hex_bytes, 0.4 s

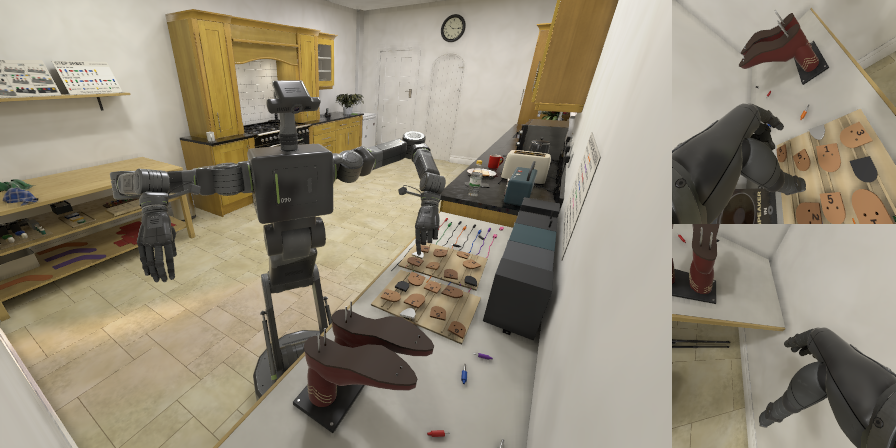R -439 452 691, 0 100 -1, 34 -1 -94, 96, tips 15 -12 123, 21 106 124, 4 106 125, -13 107 122, -28 104 102. L 297 543 939, 7 100 -6, 39 3 92, 55, tips 15 0 125, 16 -94 126, 6 -44 74, -10 -40 66, -21 -39 59. Base. Camera 778, 0 44 90, 100 0 0

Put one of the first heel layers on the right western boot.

8038007FF8008008000008008008008008008008008008008008008008008008008F1B68C6E8157CB9FC6DE800800800800800800800800800800800800800800800800800800
